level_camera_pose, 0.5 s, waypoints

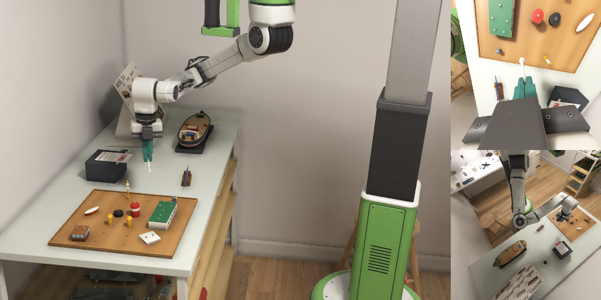R -238 701 1600, 0 100 0, -98 0 -20, 4. Base. Camera 1692, 1 39 92, 100 -2 0
R440675650500600500402500480004 B500500500

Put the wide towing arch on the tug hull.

R449675684500600500407500537004
